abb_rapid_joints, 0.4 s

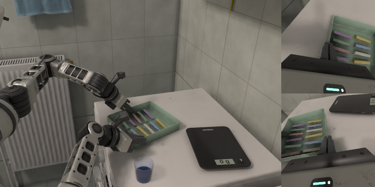R joints 73 -15 -84 80 -159 60 61, 454 287 36, 63 60 -48, 69 -72 0, 2. L joints 89 100 -88 130 -128 81 77, 374 483 35, 46 45 -77, 69 -72 0, 2. Torso joints 284. Camera 568 -461 625, -14 87 -47, 99 16 0
T_ROB_R: MoveAbsJ [72.6,-15.1,-83.6,80.4,-159.0,60.1,60.6], vmax, fine, tool0;
T_ROB_R: g_MoveTo 2.1;
T_ROB_L: MoveAbsJ [89.5,99.8,-88.0,130.1,-127.8,80.9,77.0], vmax, fine, tool0;
T_ROB_L: g_MoveTo 2.4;
Set_torso [283.7];

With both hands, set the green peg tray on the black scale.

T_ROB_R: MoveAbsJ [76.1,-15.0,-84.5,81.0,-156.0,60.2,62.2], vmax, fine, tool0;
T_ROB_R: g_MoveTo 0.4;
T_ROB_L: MoveAbsJ [90.9,99.3,-86.1,130.1,-125.8,83.2,75.7], vmax, fine, tool0;
T_ROB_L: g_MoveTo 0.0;
